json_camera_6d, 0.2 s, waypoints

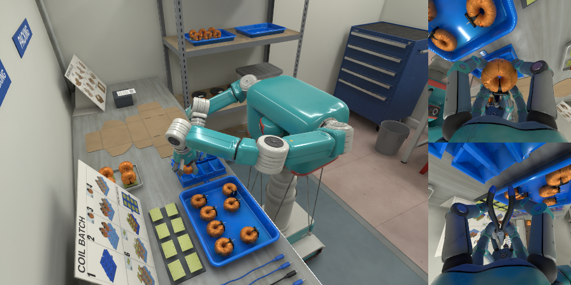R -85 57 1071, -13 98 -15, 54 -6 -84, 41, tips 0 -33 121, 38 0 122, 0 22 121, -19 0 121. L -100 88 1001, 5 56 83, -74 58 -34, 56, tips 0 35 123, 36 0 122, 0 -34 123, -34 0 123. Base. Camera 1604, -2 -81 -58
{"right": {"position": [-0.085, 0.057, 1.071], "rotation": [0.834, 0.187, 0.519, 0.537, -0.059, -0.842], "gripper": 0.041, "thumb": [0.000, -0.033, 0.121], "index": [0.038, 0.000, 0.122], "middle": [0.000, 0.022, 0.121], "ring": [-0.019, 0.000, 0.121]}, "left": {"position": [-0.100, 0.088, 1.001], "rotation": [0.667, 0.596, -0.446, -0.743, 0.575, -0.342], "gripper": 0.056, "thumb": [0.000, 0.035, 0.123], "index": [0.036, 0.000, 0.122], "middle": [0.000, -0.034, 0.123], "ring": [-0.034, 0.000, 0.123]}, "base": [0.000, 0.000, 0.000]}

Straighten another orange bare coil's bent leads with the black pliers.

{"right": {"position": [-0.090, 0.055, 1.071], "rotation": [0.837, 0.155, 0.525, 0.541, -0.084, -0.837], "gripper": 0.026, "thumb": [-0.001, -0.022, 0.118], "index": [0.016, 0.014, 0.116], "middle": [-0.010, -0.009, 0.100], "ring": [0.017, 0.006, 0.088]}, "left": {"position": [-0.098, 0.088, 1.001], "rotation": [0.660, 0.600, -0.451, -0.749, 0.570, -0.338], "gripper": 0.041, "thumb": [0.000, 0.015, 0.116], "index": [0.009, 0.003, 0.112], "middle": [0.004, -0.009, 0.114], "ring": [-0.009, 0.002, 0.113]}, "base": [0.000, 0.000, 0.000]}
